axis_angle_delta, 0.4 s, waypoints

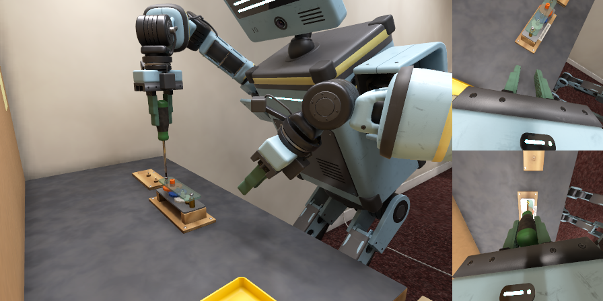R 509 -63 223, 0 -2 -100, -92 -39 0, 29. L 409 209 126, 32 -58 -75, -87 -49 1, 30. Base. Camera 658 641 322, -41 -88 -25, -91 42 -2

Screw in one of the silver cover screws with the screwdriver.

right position: -0.1 0.1 0.6; rotation: 0.00 0.00 1.00 33.4; gripper: 0.1
left position: 0.0 0.0 0.0
base: 0.0 0.0 0.0
